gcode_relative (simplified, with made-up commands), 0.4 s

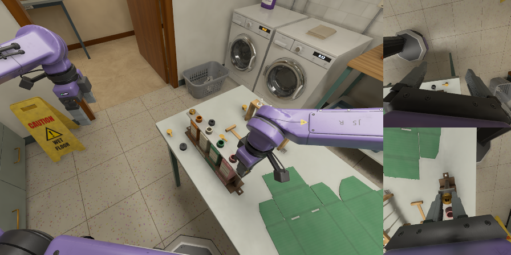R 375 -126 160, 0 0 -100, -65 76 0, 24. L 465 401 257, 0 0 -100, 94 33 0, 94. Base. Camera 125 10 650, 62 8 -78, 13 -99 0

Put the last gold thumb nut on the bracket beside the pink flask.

T1 G91 G1 X0.3 Y0.0 Z-7.8 A0.0 B0.0 C-0.7 S0.1
